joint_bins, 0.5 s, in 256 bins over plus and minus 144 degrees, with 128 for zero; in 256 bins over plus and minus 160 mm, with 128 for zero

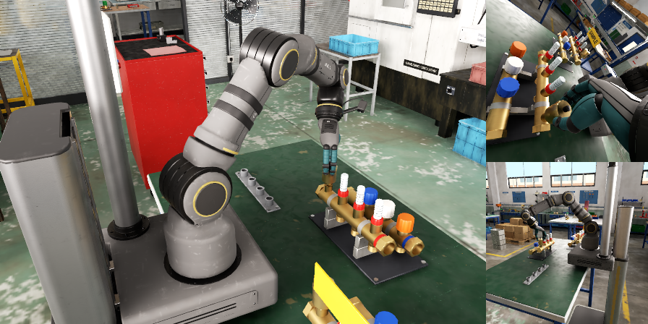R joints -13 35 20 84 -23 98 164, 419 120 161, 1 0 -100, -61 -79 0, 28, tips 13 17 104, 20 57 105, 6 58 105. Torso joints 592. Base. Camera -75 -594 620, 32 83 -46, 93 -37 -4

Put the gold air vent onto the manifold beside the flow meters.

127 123 130 136 119 121 114 126 127 112 130 129 140 129 128 138 129 128 128 128 128
